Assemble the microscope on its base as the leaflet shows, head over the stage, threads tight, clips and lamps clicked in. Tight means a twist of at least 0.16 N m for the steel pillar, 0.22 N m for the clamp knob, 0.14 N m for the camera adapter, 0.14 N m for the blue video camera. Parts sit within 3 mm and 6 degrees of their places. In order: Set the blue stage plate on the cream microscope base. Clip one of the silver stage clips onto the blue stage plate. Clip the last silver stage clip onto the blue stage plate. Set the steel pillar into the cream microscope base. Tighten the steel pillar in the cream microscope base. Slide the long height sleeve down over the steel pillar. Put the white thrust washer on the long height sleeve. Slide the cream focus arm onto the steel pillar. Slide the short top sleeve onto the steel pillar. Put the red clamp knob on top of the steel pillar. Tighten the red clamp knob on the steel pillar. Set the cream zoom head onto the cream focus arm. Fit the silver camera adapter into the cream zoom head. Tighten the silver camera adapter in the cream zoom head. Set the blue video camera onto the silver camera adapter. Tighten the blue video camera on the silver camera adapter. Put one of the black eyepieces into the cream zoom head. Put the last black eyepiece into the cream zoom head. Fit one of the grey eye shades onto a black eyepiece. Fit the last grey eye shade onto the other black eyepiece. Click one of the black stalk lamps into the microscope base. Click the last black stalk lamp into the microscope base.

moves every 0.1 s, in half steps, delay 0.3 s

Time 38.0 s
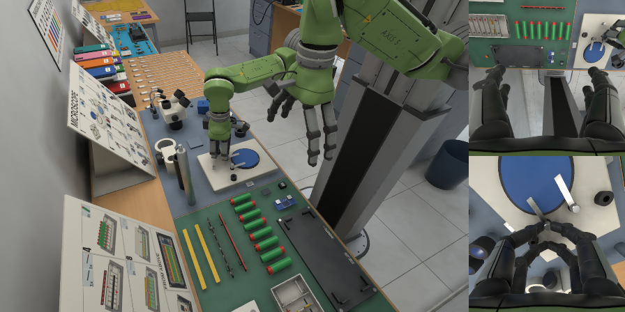C545 R488644396499600499487499401005t519491646i518512646m482506645r482497646e552572440 L532580345500600500457500590126t518574647i518426647m482426647r482574647e603545358

R502512501
R502516501
R503518502
hold
R503516502
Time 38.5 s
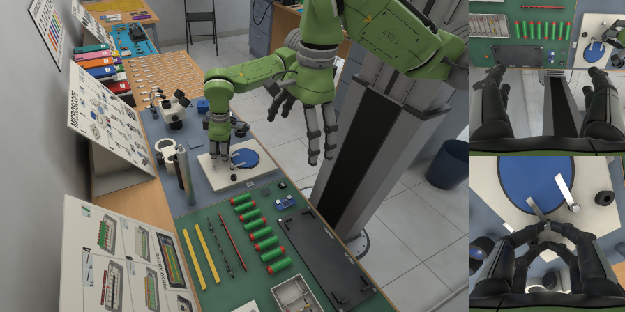C545 R488644396498600499487499401005t519491645i518512645m482506645r482497646e552572440 L532580345500600500457500590126t518574647i518426647m482426647r482574647e603545358

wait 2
R503508502
R503500502
R503496502
R503492502
hold
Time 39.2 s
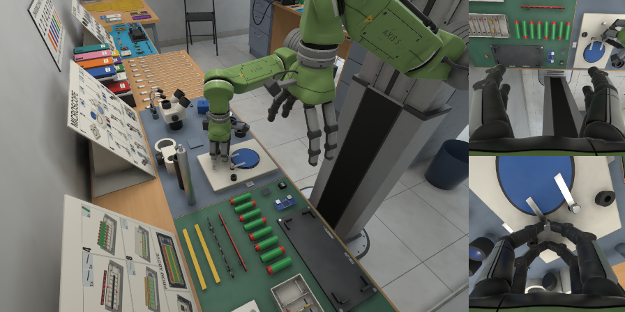C545 R488645396499600499487498401005t519491645i518511645m482506645r482497646e552573440 L532580345500600500457500590126t518574647i518426647m482426647r482574647e603545358

hold
Rt500520490i500469483m500472483r500529481
R502494501t500507497i500489496m500489496r500511495
Rt500499500i500501500m500501500r500499500
hold
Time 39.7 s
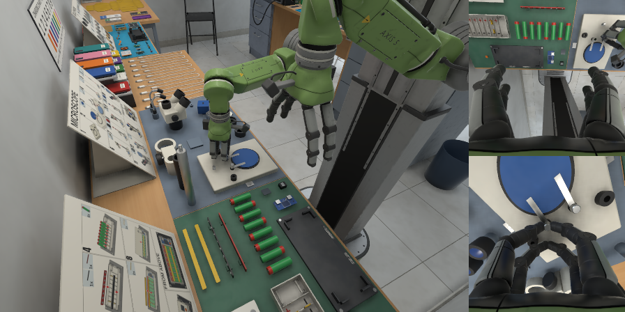C545 R488644396498600499487499401005t519491645i518512646m482506645r482497646e552573440 L532580344500600500457500590126t518574647i518426647m482426647r482574647e603545358

Rt500499499i500501499m500501499r500499499
Rt500498499i500501499m500501499r500499499
Rt500494500i500504500m500507500r500494500
Rt500494501i500506500m500508501r500489500
Ri500504500m500507501
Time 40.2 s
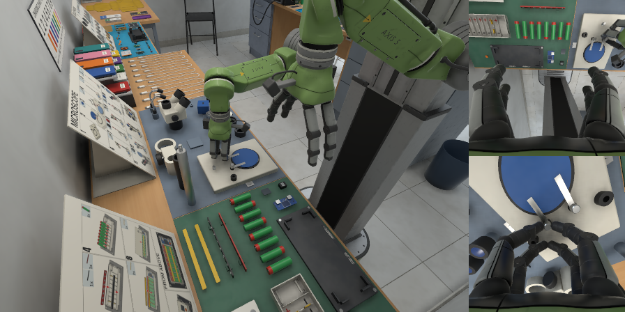C545 R488644396498600499487499401010t519489646i518515647m482509646r482494646e552572440 L532580345500600500457500590126t518574647i518426647m482426647r482574647e603545358

Rt500499501i500500501r500493501
R502496501i500498500r500493501 Lt500497500i500503500m500503500r500497500
R503482502m500501500 L491500504500496500500t500492500i500509500m500509500r500491500
R503464502t500497500i500502500m500504500r500491501 L477500507500492500500t500488500i500512500m500512500r500488500
R505446503t500491500i500508500m500509500r500490501 L464498509500490500500t500490500i500511500m500511500r500489500
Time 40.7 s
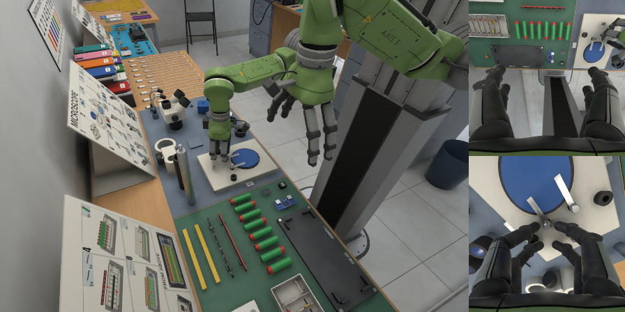C545 R488643396498600499487499401021t519482646i518520646m482517646r482486645e552572440 L532580345500600500457500590126t518574647i518426647m482426647r482574647e603545358

R512436507t500489500i500511500m500511500r500490500 L456496511500488500500t500492500i500511500m500511500r500489500
R531436514r500494500 L448494513499484502500t500494500i500511500m500511500r500489500
R551442524 L444492515499482502500t500495500i500511500m500511500r500489500
R571460534 L441492516501480503500t500494500i500511500m500511500r500489500
R582476538 L441492516501480503500t500493500i500511500m500511500r500489500
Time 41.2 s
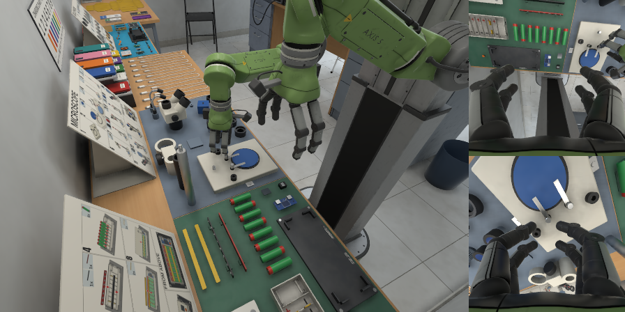C545 R489633397498600499487499401034t519474647i518525647m482524646r482474647e554571441 L525580346501600500451501587102t518560647i518441647m482441647r482559647e595545357

R582488538 L440492515501480503500t500492500i500511500m500511500r500489500
R574492536 L440492515499480502500t500491500i500512500m500512500r500488500e442490500
R558496528e531494526 L438492514499480502500t500491500i500512500m500512500r500488500e445482502
R538496518e528490524 L438494514501480503500t500491500i500512500m500512500r500488500e448480501
R520496510 L438496514501478503500t500490500i500506500m500506500r500494500e446484500
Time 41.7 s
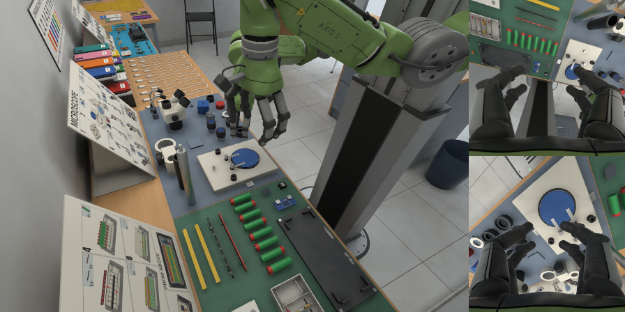C545 R507623405498600499487498401042t519471647i518529647m482529646r482471647e569570452 L509578350501600500436501577074t518549647i518459647m482459647r482541647e580543356

Re505496503 L439496512501478503500t500488500i500505500m500505500r500495500e449482504
R504500500 L441500513501478503500t500495499i500502499m500502499r500498499e449484504
L440500515500478504500t500493498i500514496m500514496r500486496e449486504
L442504514500478504500t500497500i500501500m500501500r500499500
L445508513501478503500t500496500i500504500m500504500r500496500
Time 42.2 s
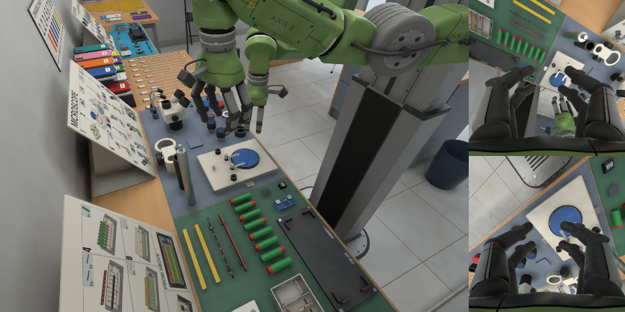C545 R515622409498600499487499401042t519471647i518529647m482529646r482471647e576568458 L492577353501600500423501563045t518533647i518472647m482472647r482528647e565537356

L449514511501478503500t500489498i500511497m500511497r500489497
L453520511499478502500t500499501i500496501m500496501r500504501
L464528509499480502500t500502501
L473534507501482503500
L486536503501488503500
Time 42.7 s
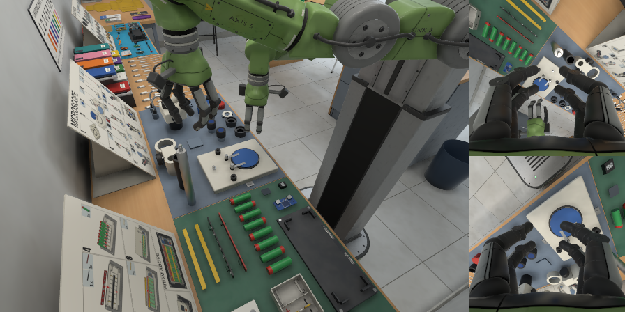C545 R515622409498600499487499401042t519471647i518529647m482529646r482471647e576568458 L476579357501600500411501546027t518524646i518481645m482481645r482519645e551535358

L496532500500492504500
L501526498
L504518498
L503508499
L503504499
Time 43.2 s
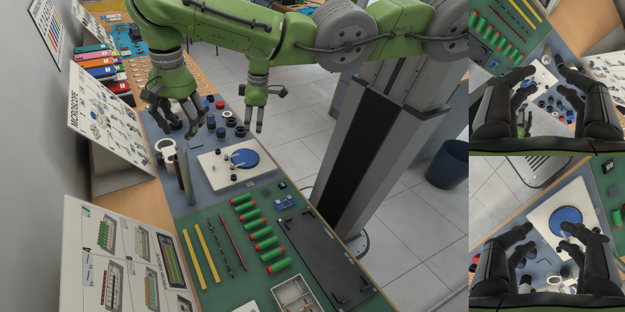C545 R515622409498600499487499401042t519471647i518529647m482529646r482471647e576568458 L469588359501600500406501534036t518526647i518474647m482474647r482526647e545537358

L503500499500500500500
hold
hold
hold
hold
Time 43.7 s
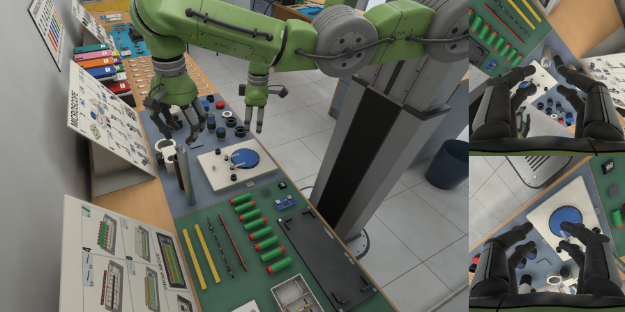C545 R515622409498600499487499401042t519471647i518529647m482529646r482471647e576568458 L469590358500600500406500533036t518526647i518474647m482474647r482526647e546539358

hold
L505496499
R503500499
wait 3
L501518498
L502536497
L502546497
